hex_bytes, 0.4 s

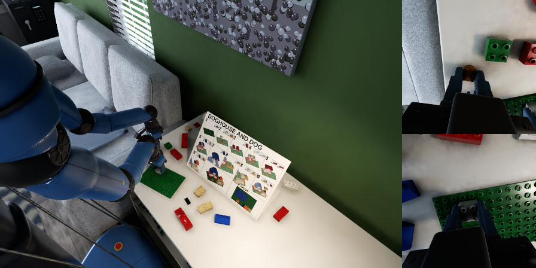R -204 951 688, 9 98 15, 87 0 -50, 30. L -243 958 847, 0 100 0, 54 0 -84, 25. Base. Camera 978, 0 72 70, 100 0 0

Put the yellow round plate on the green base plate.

80C7FE7E88078028028F1800800800800800800FFF800800800
